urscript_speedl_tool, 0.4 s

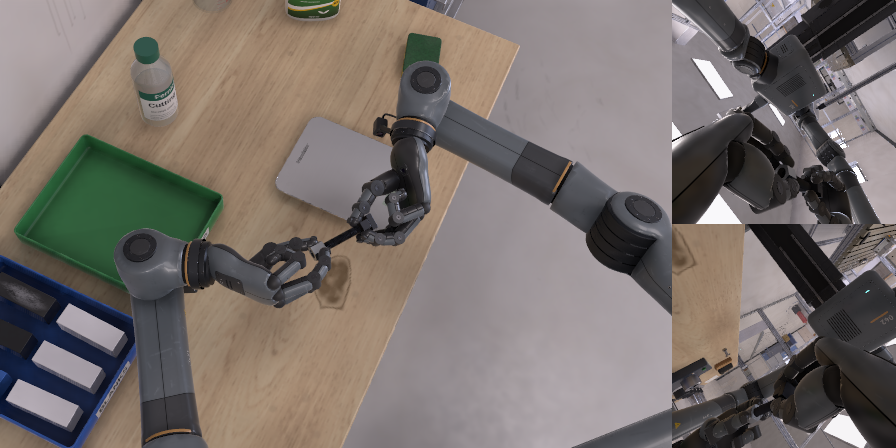R 111 972 479, -75 -8 -65, 59 36 -73, 7, tips 17 37 123, 25 60 124, 6 60 123, -14 43 57. L 47 970 435, 83 0 55, -54 21 81, 13, tips 17 -32 123, 25 -60 124, 6 -61 125, -14 -43 57. Camera 1223, 7 89 44, 100 -8 0

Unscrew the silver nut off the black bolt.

speedl(in_tool([-0.005, -0.008, 0.000, -0.25, 0.22, -2.12]), a=5) # right
rq_move(254) # right
set_thumb([0.000, 0.000, 0.000]) # right
set_index([0.000, 0.000, 0.000]) # right
set_middle([0.000, 0.000, 0.000]) # right
set_ring([0.000, 0.000, 0.000]) # right
speedl(in_tool([0.002, -0.002, -0.002, 0.01, 0.01, -2.17]), a=5) # left
rq_move(255) # left
set_thumb([0.003, -0.012, -0.004]) # left
set_index([-0.001, 0.004, -0.001]) # left
set_middle([0.000, 0.003, -0.001]) # left
set_ring([0.000, 0.000, 0.000]) # left
